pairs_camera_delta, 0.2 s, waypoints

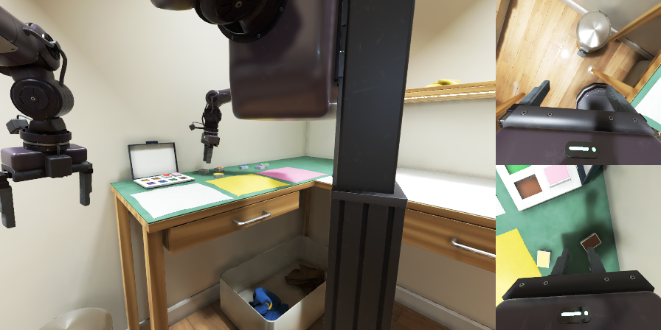R -194 -25 1080, -16 97 18, -47 -24 85, 35. L -382 84 441, -16 96 25, 44 -15 89, 110. Base. Camera 1031, 0 -99 -17

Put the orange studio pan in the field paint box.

R: position x=+19 y=-3 z=+16 rotation rx=+0.6 ry=-8.1 rz=-2.5 | L: position x=+0 y=+0 z=+0 | base forward=+0 left=+0 turn_left=+0.0
